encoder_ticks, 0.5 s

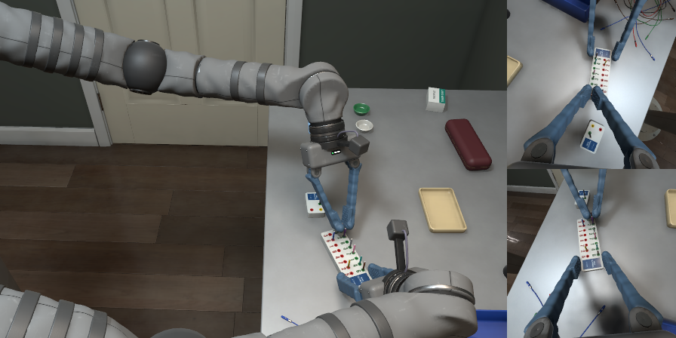R joints 58 18 -41 40 -126 102 -120, 669 -131 22, -5 67 -74, 100 9 0, 44. L joints 59 8 -50 52 -133 88 -83, 674 -20 40, 6 -56 -83, -100 -10 0, 1. Camera 387 -575 779, 15 70 -70, 98 -22 -1
2705,2249,1580,2498,612,3206,678,44,2715,2142,1481,2642,532,3054,1109,1

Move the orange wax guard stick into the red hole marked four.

2703,2246,1579,2490,609,3202,675,34,2726,2149,1478,2659,533,3069,1120,0
